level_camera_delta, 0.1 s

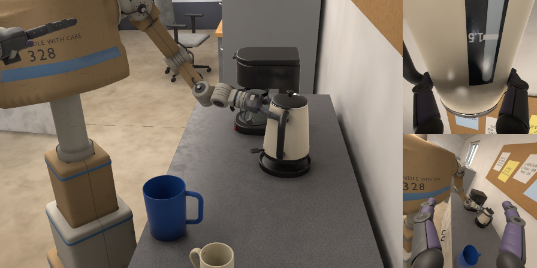R -348 211 909, 43 7 90, 85 -38 -38, 126, tips 0 -74 146, 0 74 147. L 264 576 1240, 92 12 -37, 37 0 93, 118, tips 0 68 147, 0 -66 147. Camera 784, -2 46 89, 100 4 0

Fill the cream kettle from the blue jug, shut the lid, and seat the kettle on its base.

R500500500500500500500 L498496499499500500486t500470504i500548500
